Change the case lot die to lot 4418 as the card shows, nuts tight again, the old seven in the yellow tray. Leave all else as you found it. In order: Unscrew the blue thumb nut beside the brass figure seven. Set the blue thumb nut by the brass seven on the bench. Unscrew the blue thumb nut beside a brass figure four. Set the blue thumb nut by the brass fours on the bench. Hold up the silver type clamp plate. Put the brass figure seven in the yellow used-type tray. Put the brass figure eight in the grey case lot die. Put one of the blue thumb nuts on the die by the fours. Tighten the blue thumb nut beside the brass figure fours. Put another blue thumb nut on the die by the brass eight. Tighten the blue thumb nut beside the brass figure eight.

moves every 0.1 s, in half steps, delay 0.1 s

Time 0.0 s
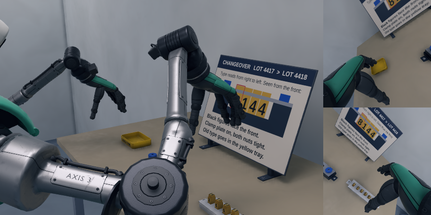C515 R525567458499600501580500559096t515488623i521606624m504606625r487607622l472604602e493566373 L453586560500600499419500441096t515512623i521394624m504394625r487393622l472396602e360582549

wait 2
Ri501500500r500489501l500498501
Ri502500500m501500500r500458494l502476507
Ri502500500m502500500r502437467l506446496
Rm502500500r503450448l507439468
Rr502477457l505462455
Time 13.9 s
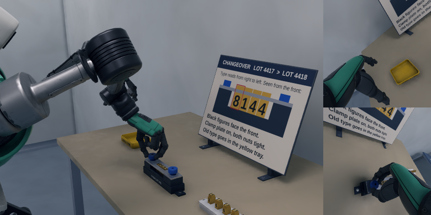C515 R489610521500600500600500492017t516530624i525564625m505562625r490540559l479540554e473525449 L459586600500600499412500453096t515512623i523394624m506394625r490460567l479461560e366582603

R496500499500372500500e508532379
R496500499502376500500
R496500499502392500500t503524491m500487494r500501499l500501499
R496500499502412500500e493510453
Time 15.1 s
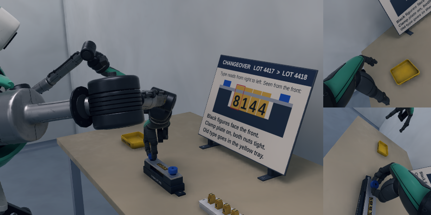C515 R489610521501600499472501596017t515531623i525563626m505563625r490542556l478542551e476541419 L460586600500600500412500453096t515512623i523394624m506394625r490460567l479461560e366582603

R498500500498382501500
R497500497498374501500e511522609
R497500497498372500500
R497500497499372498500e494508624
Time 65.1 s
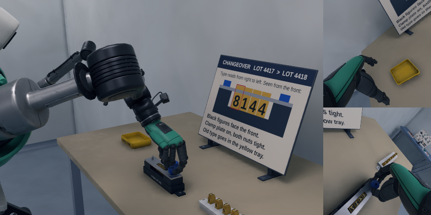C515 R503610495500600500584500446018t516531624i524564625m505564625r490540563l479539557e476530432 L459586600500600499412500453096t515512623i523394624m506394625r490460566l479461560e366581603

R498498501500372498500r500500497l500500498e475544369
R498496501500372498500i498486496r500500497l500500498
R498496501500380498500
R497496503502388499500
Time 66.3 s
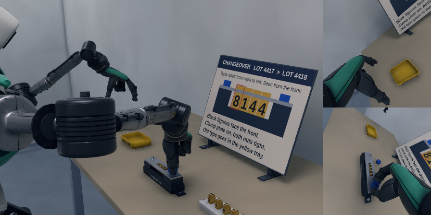C515 R503610495501600500500500600018t514530624i524563625m506563625r490541556l478541551e466545397 L460586600500600500412500453096t515512623i523394624m506394625r490460566l479461560e365581603

R500496502498386500500
R499496504498378500500
R499498504500374502500e543504615
R500498502498370501500
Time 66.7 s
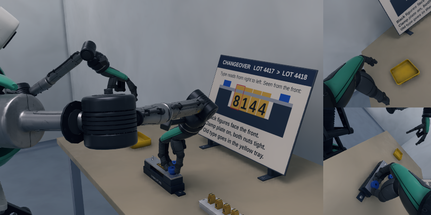C515 R503610495501600500429501570018t515530624i524563625m506563624r490543556l478541551e474547411 L460586600500600500412500453096t515512623i523394624m506394625r490460566l479461560e365581603

R498496501498370500500
R498498501496370499500e513500612
R498498501496370499500
R498498500496370499500e499484584
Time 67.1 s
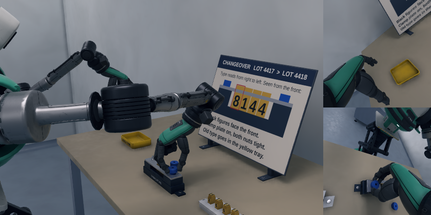C515 R503610495500600501401500489018t515530624i524563625m506563624r490543556l478541551e480548433 L460586600500600500412500453096t515512623i523394624m506394625r490460566l479461560e366581603

R498498500496386499500
R498498500496430499500
hold
R500498500498496500500
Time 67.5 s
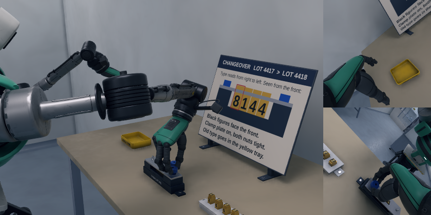C515 R503610495500600501427500432018t516530624i524563625m506563624r490543556l478541551e479545444 L459586601500600499412500453096t515512623i523394624m506394625r490460566l479461560e366581603

hold
Rt501524491i498488496m500490496r500500499
R498498500500502500500t500511497i499495498m500495498
R498498500500506500500t500499500i500501500m500501500r500500501
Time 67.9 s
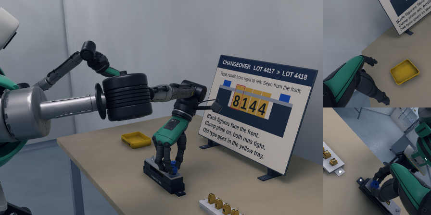C515 R503610495500600500427500432018t516530624i524563625m506563625r490543556l478541551e479546445 L459586600500600499412500453096t515512623i523394624m506394625r490460566l479461560e366581603

R498498500500518500500t500499500r500500501
R500498500500532500500t500499500i500502500m500502500
R500498500500562500500t500499500i500502500m500502500
R500498498502598500500t500497500i500504500m500504500e503506451
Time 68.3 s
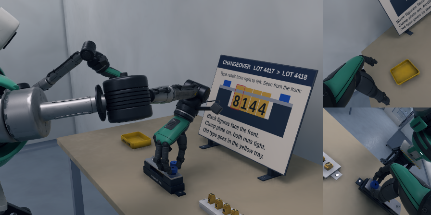C515 R503609495500600500417500444023t515528624i524566625m506565625r490543557l478541551e479546444 L459586600500600499412500453096t515512623i523394624m506394625r490460566l479461560e366581603

R500500498502620500500t500496500m500503500
R500498498502628500500m500501500e495498406
R499498498501630502500m500501500r500498503l500499501
R499496498503630503500r500497504l500498505
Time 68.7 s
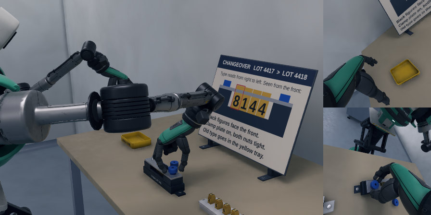C515 R503610495501600499402501521030t515524624i524569625m506568625r490543557l478541551e479547432 L460586600500600499412500453096t515512623i523394624m506394625r490460566l479461560e365581603

R499498498504630501500r500498507e465494377
R498498500504630501500i499500500
R498496500504622501500t500501500l501500504
R498498500504608501500r500500502l501500504
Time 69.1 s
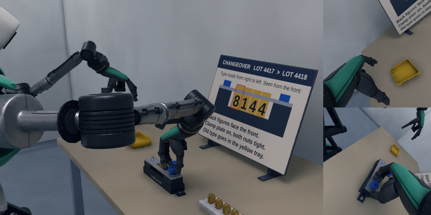C515 R503610495500600499456501590030t515524624i524569625m506569625r490540564l478539556e473546409 L459586600500600499412499453096t515512623i523394624m506394625r490460566l479461560e366581603

R498498501504600501500r500500502l501499502e464484442
R496498501504592501500l500500501 Le503504497
R496496501502586500500l500500501
R496502501500582500500e490508483 Le504506499
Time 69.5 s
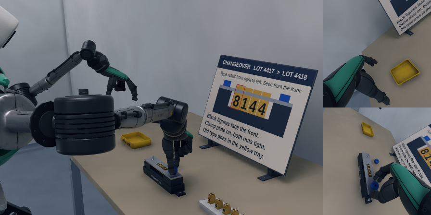C515 R503609495500600500522500598029t515525624i523569625m506569625r490540566l479539559e466544397 L459586600500600499412500453096t515512623i523394624m506394625r490460566l479461560e366581603

R498498501500584500500e499516494 Le502500500
R498500500500590500500
R500498500500596500500
R500500502500606500500
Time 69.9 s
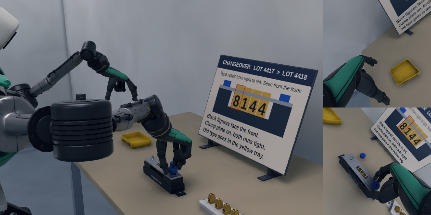C515 R503609495500600500573500568029t515525624i523569625m506569625r490540566l479539560e465545395 L459586600500600499412500453096t515512623i523394624m506394625r490460566l479461560e366582603

R501500502500616500500
R500502500498624501500e548480602
R502500500498628501500
R500500500498630501500e537486624
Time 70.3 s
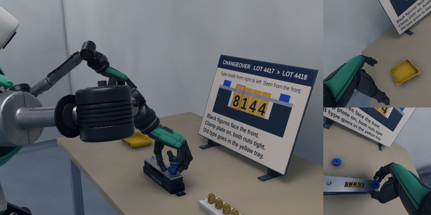C515 R503610495499600501600501494029t515525624i523569625m506569625r490540566l479539560e473543409 L459586600500600500412500453096t515512623i523394624m506394625r490460566l479461560e366582603

R500500500498630501500
R500500500496630501500e515488610
R498500500497630503500e502462607
R498498500497630503500e491450599
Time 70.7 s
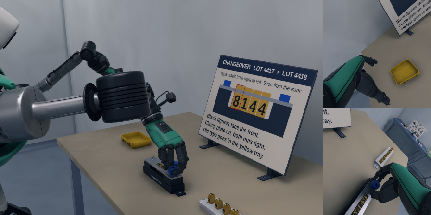C515 R503610495501600501558501419029t515525624i523569625m506569625r490540566l479539560e479542431 L460586600500600500412500453096t515512623i523394624m506394625r490460566l479461560e366582603

R498494500498618501500e490470576
R498494500498576501500
R498498500500530502500
hold
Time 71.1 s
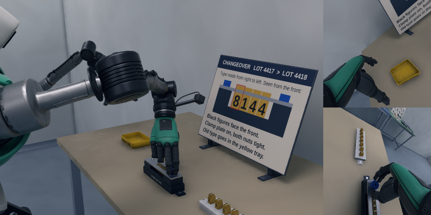C515 R503609495501600500495500400029t515525624i523569625m506569625r490540566l479539560e477535445 L459586601500600499412500453096t515512623i523394624m506394625r490460566l479461560e366582603

hold
hold
R500498500500498500500t500505500i500495500m501496500
R500500500500496500500
R500500500500494500500i500495500m500496500
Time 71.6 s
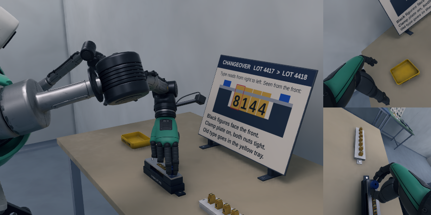C515 R503609495500600500496500400025t515527624i523567625m506567625r490540566l479539560e477536446 L459586600500600499412500453096t515512623i523394624m506394625r490460566l479461560e366582603

R498500500500490500500t500499500i500499500m500496500
R500500500500480500500t500501499i500499499m499500500
R500500500500464500500t501512497i499494498m500496498r500500499l500500499
R500500500500430500500t502522493i499488497m500492496r500500497l500500497e496480474
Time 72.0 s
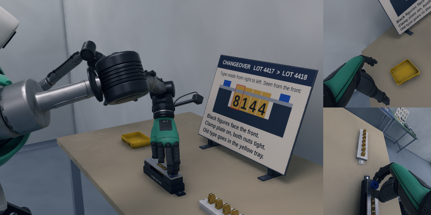C515 R503609495500600500506500400022t515528624i524566625m506565625r490540566l479539560e477535445 L459586600500600499412500453096t515512623i523394624m506394625r490460566l479461560e366582603

R500498500500396500500t502527490i498485495m500488495l501500497
R498498500500376498500r500500497e491470434
R498498500500372498500i498485495r500500497l501501497
R498498500500372498500m499488495r500500497
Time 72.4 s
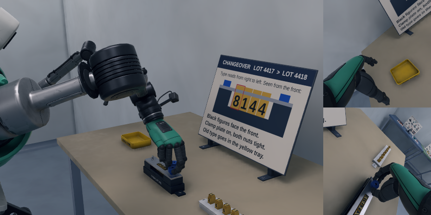C515 R503610495500600500570500429018t515531624i524565625m506564624r490540563l479539557e476531436 L459586600500600499412500453096t515512623i523394624m506394625r490460566l479461560e366582603

R498498501500372500500r500500497l500500498e483520381
R498498501500372498500r500500497l500500498e476548367
R498496501500372498500
R498496501500380498500
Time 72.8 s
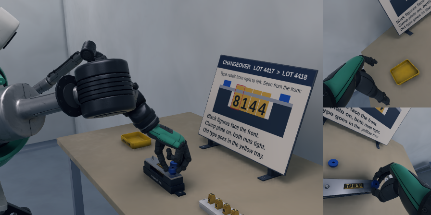C515 R503610495500600500600500509018t515531623i524564625m505564624r491540559l479540553e473534414 L460586600500600499412500453096t515512623i523394624m506394625r490460566l479461560e366582603

R497496503502388499500r500501498l500501498
R497496503502398499500
R497496503502408499500e480510471
R499496504502416500500t505525491r499501499l500501499
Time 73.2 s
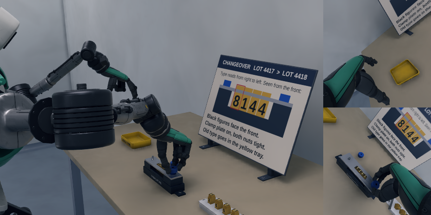C515 R503610495501600499566500575017t514531623i524563625m505564624r491541557l479541551e466541397 L460586600500600499412499453096t515512623i523394624m506394625r490460566l479461560e366582603

R499496504502418500500
R499496504502418500500
R499496504500418500500i497487496r500502500
R499496504500412500500
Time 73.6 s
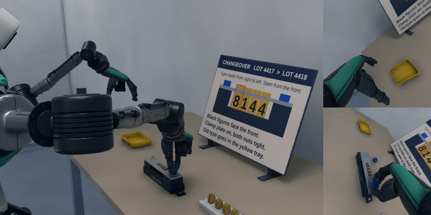C515 R503610495501600500514500599018t515530624i524563625m505563624r490541556l478542551e465543396 L460586600500600500412500453096t515512623i523394624m506394625r490460566l479461560e366582603

R500496502500400502500
R499496504500388502500
R497498503498378501500e546504601
R497498503498372500500
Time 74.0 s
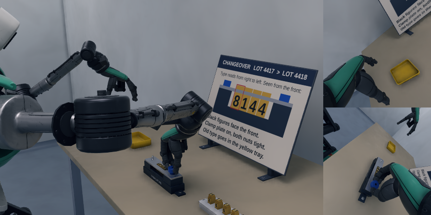C515 R503610495501600500446501584018t517530624i523564625m505562624r490543556l478542551e472547406 L460586600500600500412500453096t515512623i523394624m506394625r490460566l479461560e366582603

R498498501498370500500
R498498501498370501500t500526490i498485495m501490496r500500499e524506619
R498498501496370501500
R498498500496370499500e505492600
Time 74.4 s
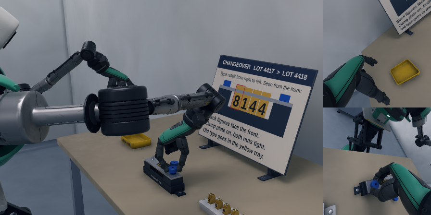C515 R503610495501600501401501511018t517530624i523564625m506563624r490543556l478542551e479548428 L459586600500600500412500453096t515512623i523394624m506394625r490460566l479461560e366582603

R498498500496372499500
R499498498496386499500e495486554
R498498500496430499500
hold
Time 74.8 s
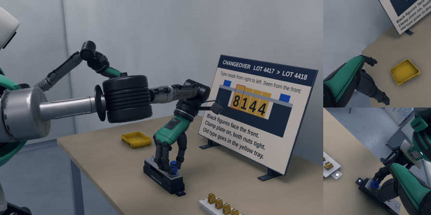C515 R503609495500600501424500435018t516530624i524564625m507563625r490543556l478542550e479546443 L459586600500600499412500453096t515512623i523394624m506394625r490460566l479461560e366582603

R500498498498496500500
hold
hold
R499498498500504500500t501523491i498487495m499490495
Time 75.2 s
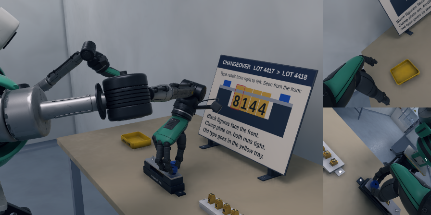C515 R503609495500600500427500431018t516530624i524564625m507563625r490543556l478542550e479546445 L459586600500600499412500453096t515512623i523394624m506394625r490460566l479461560e366582603

R499498498500510500500t500511497i499494498m500495498
R498498500500522500500t501500500i500501500m500501500
R500498500500538500500t501499500
R500498500502574500500t501499500i500502500m500502500e503502472
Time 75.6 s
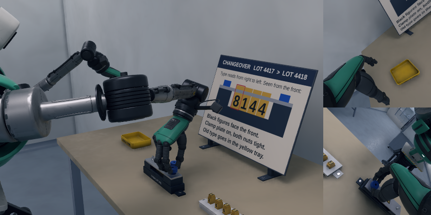C515 R503609495500600499421500439021t515528624i524565625m506564625r490543556l478542550e479546444 L460586600500600499412500453096t515512623i523394624m506394625r490460566l479461560e366582603

R500500498502606500500t501499500i500502500m500502500
R500498498502626500500t501497500i500504500m500504500
R499500498502628500500t500496500r500498504l500499503e493504398
R499496498504630501500t499497500r500499504
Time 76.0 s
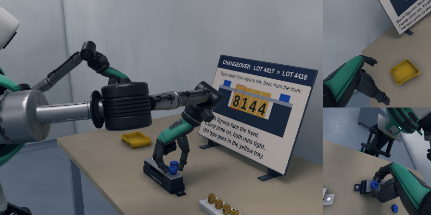C515 R503609495501600499400501507027t516526624i524568625m506568625r490543556l478542551e480548435 L460586600500600499412499453096t515512623i523394624m506394625r490460566l479461560e366582603

R498496500503630503500t499499500r500498507l501498506e473494381
R500496500503630503500l500499503
R498498500504628501500r500500504e456488391
R498500500504618501500r500500502l500500502
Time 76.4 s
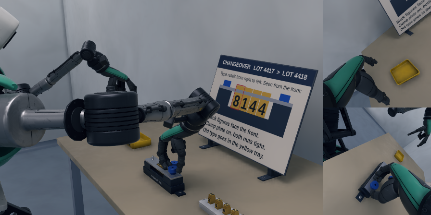C515 R503609495500600498442501582030t515524624i524570626m506569625r490540563l478540556e475547413 L459586600500600499412500453096t515512623i523394624m506394625r490460566l479461560e366582603

R496496501504606501500r500500502
R498496501504596501500
R497498503504590499500r500500502l500500502e474482463 Le500500500
R495500503502584500500r500500501e485490478
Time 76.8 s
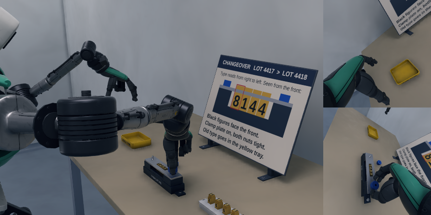C515 R503609495500600499511501599030t515524624i524570626m506569625r490540565l478540558e467545398 L459586600500600499412500453096t515512623i523394624m506394625r490460566l479461560e366582603

R496498501500582500500e491510486 Le500500500
R498500500500586500500l501500501
R500500500500590500500
R500500502500598500500
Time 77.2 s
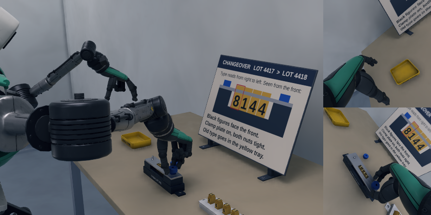C515 R503609495500600500565500576030t515524624i524570626m506569625r490540566l479539560e465545395 L459586600500600499412500453096t515512623i523394624m506394625r490460566l479461560e366582603

R500500502500610502500
R500500500500622502500
R502500500498626501500e548482610
R502500500496628501500
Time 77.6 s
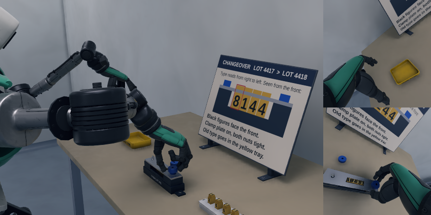C515 R503609495499600501600501509030t515524624i524570626m506569625r490540566l479539560e471543405 L459586600500600500412500453096t515512623i523394624m506394625r490460566l479461560e366582603

R500500500496630501500e535494623
R498500500498630501500e524502617
R498502500498630501500e511482611
R496500499497630503500e498456606
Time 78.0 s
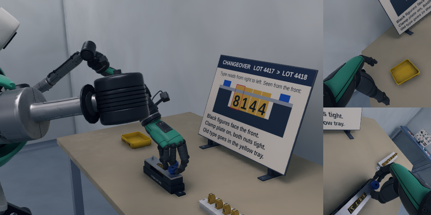C515 R503609495500600501570501429030t515524624i524570626m506569625r490540566l479539560e478542427 L459586600500600500412500453096t515512623i523394624m506394625r490460566l479461560e366582603

R498498500497630503500e491458592
R500496500498608501500e491478564
R500496500500560502500
R498500500500520502500
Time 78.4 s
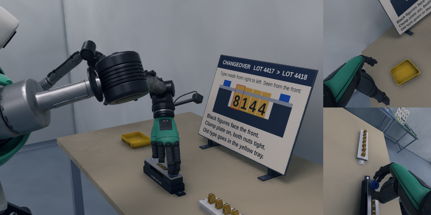C515 R503609495501600500498500400030t515524624i524570626m506569625r490540566l479539560e477535445 L459586601500600500412500453096t515512623i523394624m506394625r490460566l479461560e366582603

R498498500
hold
Rt500502500i500497500m500498500
R498498500500498500500t500505500i500494500m500495500
R498498500500496500500t500505500
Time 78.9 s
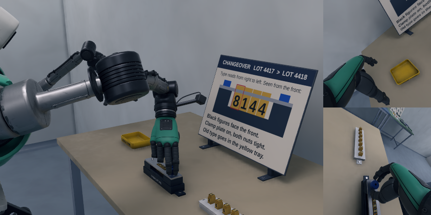C515 R503609495500600500495500400029t515524624i524569626m506569625r490540566l479539560e477536446 L459586600500600499412500453096t515512623i523394624m506394625r490460566l479461560e366582603

R500498500500492500500t500505500i500494500m500495500
R500500500500490500500t500499500i500499500m500495500
R500500500500482500500t500504499i499496499m500499499
R500500500500468500500t501515495i498491497m500495497r500500498l500500498
